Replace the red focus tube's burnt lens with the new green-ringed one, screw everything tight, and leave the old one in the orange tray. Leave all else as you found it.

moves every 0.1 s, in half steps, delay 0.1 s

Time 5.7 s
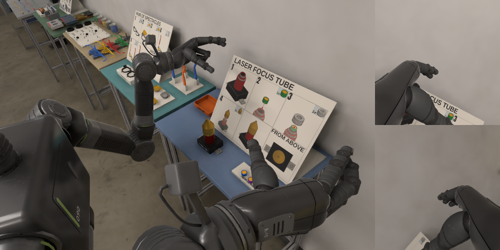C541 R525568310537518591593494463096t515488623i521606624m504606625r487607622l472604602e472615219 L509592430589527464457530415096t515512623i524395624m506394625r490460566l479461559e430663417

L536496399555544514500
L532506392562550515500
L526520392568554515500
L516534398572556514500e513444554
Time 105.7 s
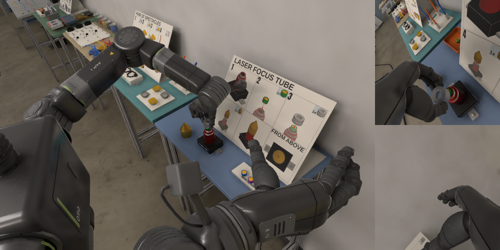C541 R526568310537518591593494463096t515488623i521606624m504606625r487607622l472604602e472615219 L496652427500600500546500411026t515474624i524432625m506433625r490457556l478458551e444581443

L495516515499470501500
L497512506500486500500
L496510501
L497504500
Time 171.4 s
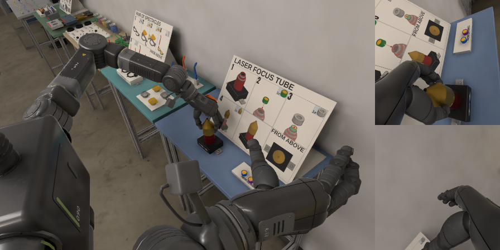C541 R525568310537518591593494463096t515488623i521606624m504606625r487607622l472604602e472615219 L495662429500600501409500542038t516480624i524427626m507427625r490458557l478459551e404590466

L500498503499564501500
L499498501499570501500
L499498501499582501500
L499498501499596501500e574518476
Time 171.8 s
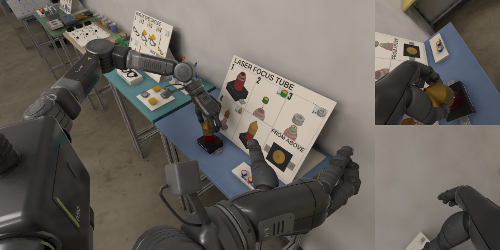C541 R525568310537518591593494463096t515488623i521606624m504606625r487607622l472604602e472615219 L495662429500600502441499581038t516480624i524426626m507426626r489458556l478458551e409595465

L499498501497604503500
L500498500499610501500t500486497m499510497r500499500e596512455
L500498500499610501500
L500498500500612503500e597504437
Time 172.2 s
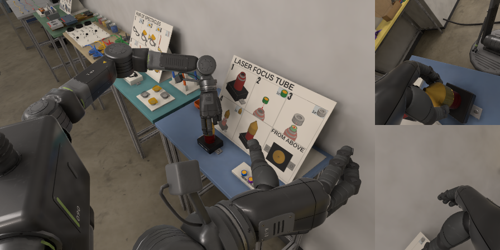C541 R526568310537518591593494463096t515488623i521606624m504606625r487607622l472604602e472615219 L495662430501600501506499600038t515480624i524427625m506426625r490457556l478458551e425598459

L500498500501612501500
L499498499501612501500e572494439
L499498499501612501500
L499498499501604501500
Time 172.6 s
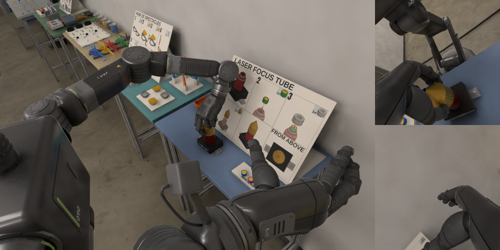C541 R526568310537518591593494463096t515488623i521606624m504606625r487607622l472604602e472615219 L495662430501600500584499554038t515480624i524427625m506427625r490457556l478458551e443598447

L499498499501564501500
L497498500501524501500
L497498500e507494493
Le504492496
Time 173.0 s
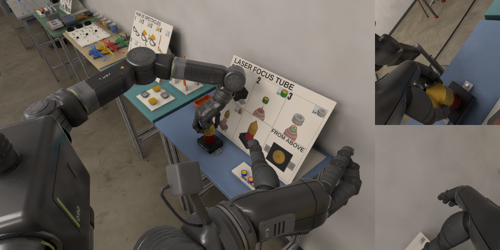C541 R526568310537518591593494463096t515488623i521606624m504606625r487607622l472604602e472615219 L495662430501600500598499517038t515481624i524428625m506427625r490457556l478458551e448598442

hold
hold
L499498499500496500500t500488498i499506499m500506498
L499498499500490500500t500496500i500502500m500502500
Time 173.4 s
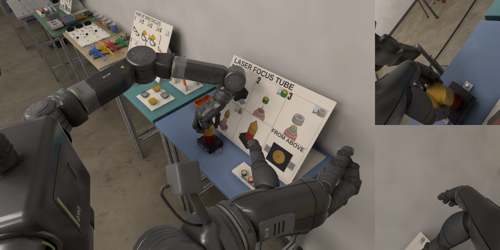C541 R526568310537518591593494463096t515488623i521606624m504606625r487607622l472604602e472615219 L495662430500600500598500518038t515481624i524428625m506427625r490457556l478458551e448597442

L497498500500474500500t500501500i500499500m500499500
L499498501500456500500t500501500i500499500m500499500
L499500501500428500500t500502500i500498500m500498500
L497500500500402500500t500502500i500498500m500498500e458508540
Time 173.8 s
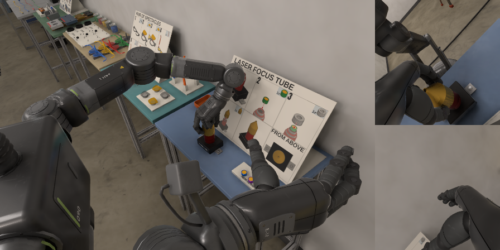C541 R526568310537518591593494463096t515488623i521606624m504606625r487607622l472604602e472615219 L495662430500600500593500536042t515482624i524426625m506425625r490457556l478458551e447598443

L499498501499390499500t500504500i500496500m500497500
L499496501499388499500t500502500i500496500m500497500r500501501l500500501e427500559
L496496501499390499500r500502503l501502503
L496496501499390499500r500503504l501503505e407488556
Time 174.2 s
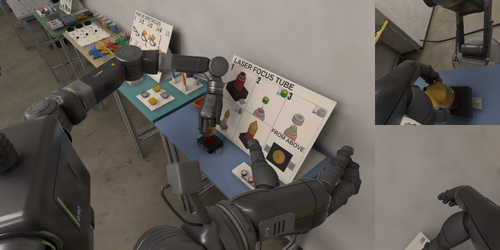C541 R526568310537518591593494464096t515488623i521606624m504606625r487607622l472604602e472615219 L496663430500600501532499595049t515485624i524421626m506422625r490458557l478458551e435599453

L497496500499388499500r500501506l500501503
L499498499499390499500l501502503
L499498499499400499500r500500502l501501503e420486530
Re501500501 L499498499501412499500r500500502e440470519
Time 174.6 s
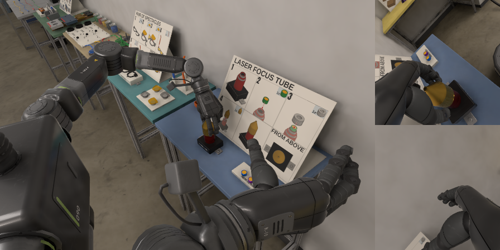C541 R525568310537518591593494464096t515488623i521606624m504606625r487607622l472604602e471615219 L495663430499600500452499588049t515485624i524421626m506421625r490459563l478461556e415597463

L499498499501422499500r500500502
L497498497499430499500r500500502l500500502
L497498497499436499500r500500502e482472501
L499498499500438500500e492484500
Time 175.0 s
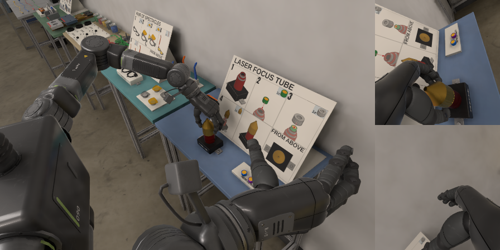C541 R525568310537518591593494463096t515488623i521606624m504606625r487607622l472604602e472615219 L495663430500600500413499549049t515486624i524421626m506421625r490459565l479461559e405592466

L499498499500438500500e490510504
L499498499500436500500e494526506
L500496500500432500500
L501498501500426500500
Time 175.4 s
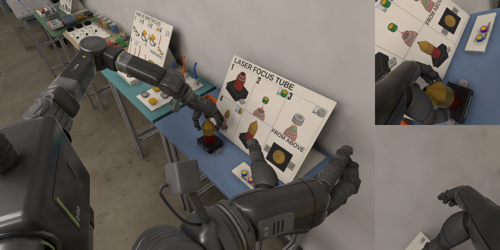C541 R525568310537518591593494463096t515488623i521606624m504606625r487607622l472604602e472615219 L495662429499600500400499504049t515486624i524421626m506421625r490459566l478461559e404592466

L503498500501416499500
L500500500500406500500
L500498500500396500500
L500498500501390501500
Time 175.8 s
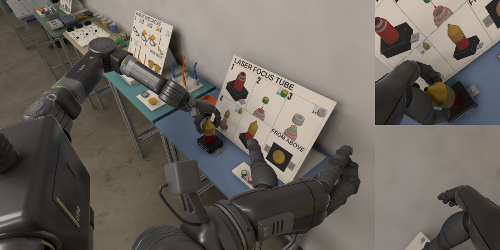C541 R525568310537518591593494463096t515488623i521606624m504606625r487607622l472604602e472615219 L495662430500600499418499443049t515486624i524421626m506421625r490459566l478461559e412593464

L500498500501390501500e600498451
Re499498499 L499500499501388501500
L499498499500388503500
L497498497500388503500e570498446
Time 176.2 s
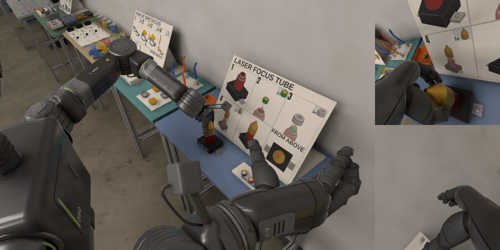C541 R526568310537518591593494463096t515488623i521606624m504606625r487607622l472604602e472615219 L496662430501600500487500401049t515486624i524421626m506421625r490459566l478461559e431594455

Re500502500 L496504499500388503500e566476442
L499496499501396501500e555464447
L497496500501434501500
L500492500500478500500
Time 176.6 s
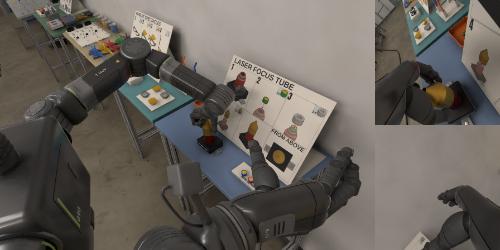C541 R526568310537518591593495463096t515488623i521606624m504606625r487607622l472604602e472615219 L495663429500600500560500420049t515486624i524421626m506421625r490459566l478461559e445590444

hold
hold
L496500501t500497500i500503500m500503500
L497500503500504500500t500495500i500505500m500505500
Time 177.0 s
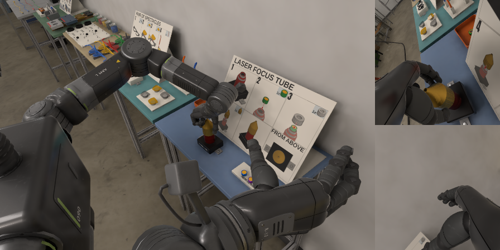C541 R525568310537518591593494463096t515488623i521606624m504606625r487607622l472604602e472615219 L495662429500600500563500422049t515486624i524421626m506421625r490459566l478461559e446590443

L499498501500508500500t500495500i500505500m500505500
L497498500500514500500t500501500i500506500m500505500
L496498501500524500500t500501500i500506500m500505500
L497498500499536499500t500494499i499503499m500503499e486484511
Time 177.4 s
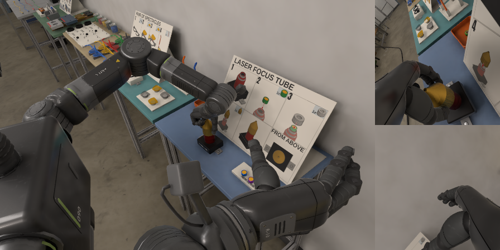C541 R526568310537518591593494463096t515488623i521606624m504606625r487607622l472604602e472615219 L495662429500600500558500419042t515483624i524426626m506426626r490459566l478461559e446590443

L499498501499560499500t502479496i498509498m500508497r500500498l501499498
L500498500500584500500t503467491i498515496m500513495r500500497
L499498501500594500500t503465489i498518495m500516494l501499497e454482536
L499498501500594500500t503465489i498519495m500517494r500500497
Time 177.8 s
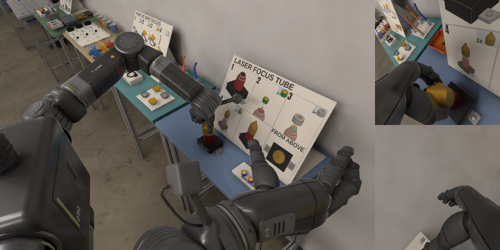C541 R526568310537518591593494464096t515488623i521606624m504606625r487607622l472604602e472615219 L495663430500600500518500402038t515481624i523427625m506428625r490459564l479461558e441587447

L499498501500596500500r500500497l500500498
L499498501499594499500i498519495l500500498e427494545
L497498500499596499500r500500497l500500498e417506546
L497498500500596500500
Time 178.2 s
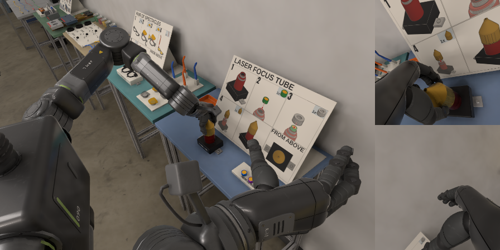C541 R525568310537518591593494463096t515488623i521606624m504606625r487607622l472604602e471615219 L495663430499600500442499419037t515480624i524428625m506429625r490459561l479460555e427584456

L497498500500594500500r500499497l500499498
L497498500500594500500
L497498500499586499500
L496498501499578499500r500499498l500499498
